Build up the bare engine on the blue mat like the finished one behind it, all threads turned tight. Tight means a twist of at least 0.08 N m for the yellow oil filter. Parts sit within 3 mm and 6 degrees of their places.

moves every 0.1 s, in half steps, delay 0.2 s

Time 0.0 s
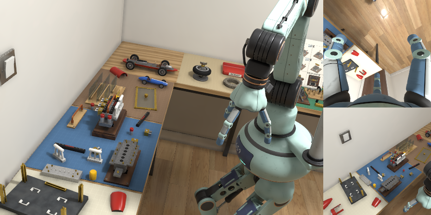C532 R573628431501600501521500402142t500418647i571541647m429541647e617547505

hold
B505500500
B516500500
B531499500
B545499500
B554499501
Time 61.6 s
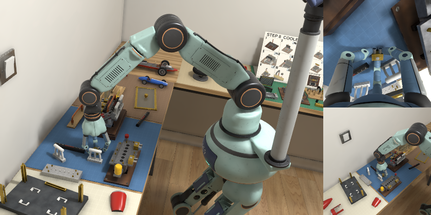C532 R467712497513599500527496404024t500480646i518510647m484509646e521588505

Rt500510495i487493493m511494494
Rt500510496
Ri488492494
Rm511493494
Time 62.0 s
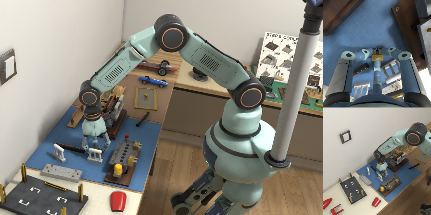C532 R467712497513599500527496404023t500481646i517511646m484510646e521588505

R500498500
R500488500
R503474499
R507460498500508500500
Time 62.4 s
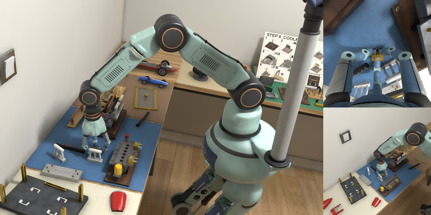C532 R467711497513599500527496404023t500481646i517510646m484509646e521587505

R512448496501516503500
R524448491501526503500
R534452487500532500500
R545462482500536500500
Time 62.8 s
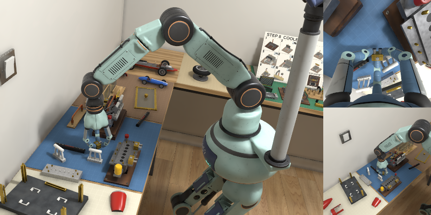C532 R470701496511599499516497401023t500481646i517510646m484509646e527579505

R550472479500536500500
R552478478498536499500
R554482479498534499500
R557484477500534500500
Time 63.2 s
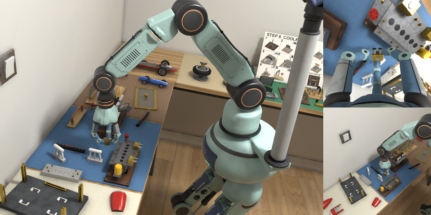C532 R480694491510599496489497401023t500481646i517510646m484509646e535570504

R557484477500536500500
R557482477499536497500
R557484477499536497500
R555486477499536497500t500511495i487491493m512493494
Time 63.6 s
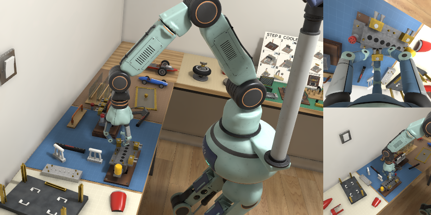C532 R492690487509599493463497407023t500481646i517510646m484509646e544563504

R554490479499534497500i488491493m511494494
R542504483498528499500i488491494
R527516490498522499500
R512520496499512497500
